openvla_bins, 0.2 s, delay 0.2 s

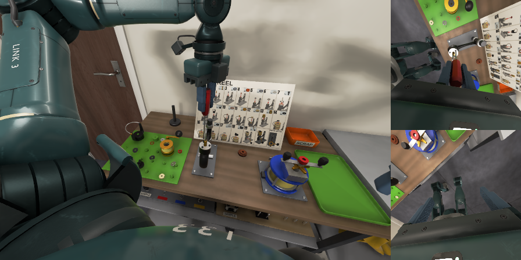R 296 92 146, 0 77 64, 80 39 -46, 110. L 29 -71 380, 0 77 64, 71 -45 54, 23. Base. Head 37 40. Camera 481, 0 -77 -64

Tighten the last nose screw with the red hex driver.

128 128 128 128 128 128 255 128 128 128 128 109 112 1 128 128 128 128 128
